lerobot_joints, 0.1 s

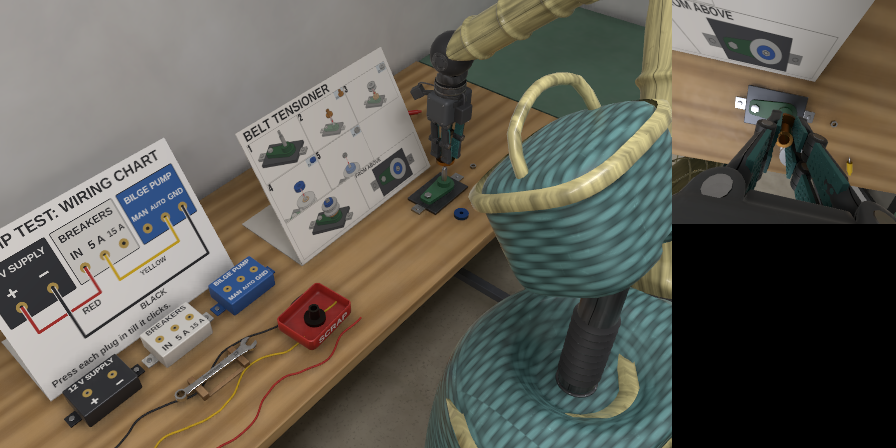R joints 155 30 -3 108 -34 -48 5, 667 -446 965, 0 1 -100, 5 -100 -1, 16. Torso joints 557. Base. Camera -140 439 1874, 59 -42 -69, -63 -78 -6
{"j1.pos": 155.0, "j2.pos": 29.6, "j3.pos": -3.5, "j4.pos": 108.4, "j5.pos": -34.4, "j6.pos": -47.6, "j7.pos": 5.2, "grip.pos": 14, "t1.pos": 556.5, "forward.pos": 0.0, "left.pos": 0.0, "turn_left.pos": 0.0}

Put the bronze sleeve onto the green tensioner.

{"j1.pos": 154.9, "j2.pos": 29.6, "j3.pos": -3.5, "j4.pos": 108.4, "j5.pos": -34.5, "j6.pos": -47.4, "j7.pos": 5.3, "grip.pos": 0, "t1.pos": 556.5, "forward.pos": 0.0, "left.pos": 0.0, "turn_left.pos": 0.0}
